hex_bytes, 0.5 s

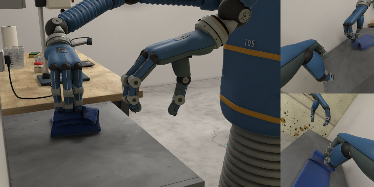R -225 351 1082, 7 97 -25, 27 -26 -93, 0, tips 28 60 198, 38 87 200, 7 85 200, -22 81 194. L 29 281 868, -25 97 -6, 93 26 25, 91, tips 26 -16 198, 37 -133 199, 7 -133 199, -22 -133 194. Camera 457, -1 28 96, 100 2 0

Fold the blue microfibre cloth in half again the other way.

7EB4DF8216B4802805FFF8008008008008008008008008008008008008038017FD800800800697800800800800800800800800800800800800
